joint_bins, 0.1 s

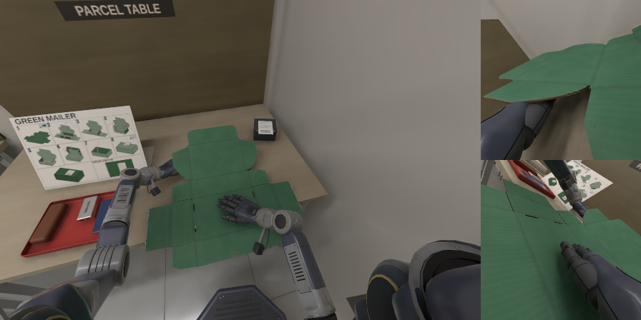R joints 22 -12 -27 106 33 -60 -54, 393 -37 789, 16 18 -97, 64 73 24, 31, tips 55 104 74, 27 144 96, 5 156 98, -18 147 95, -40 123 85. L joints 28 41 -27 42 85 -62 -85, 637 183 807, 25 -41 -88, -56 68 -48, 30, tips 56 -104 75, 27 -144 97, 4 -153 102, -17 -145 97, -40 -123 85. Torso joints 587. Base. Head -6 47. Camera 111 -8 1448, 68 -8 -73, -11 -99 0

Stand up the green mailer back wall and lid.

128 127 129 124 130 132 124 78 128 128 128 128 128 128 128 128 128 128 128 128 128 128 128 130 125 128 134 128 127 130 78 128 128 128 128 128 128 128 128 128 128 128 128 128 128 128 128 128 128 128 128 128
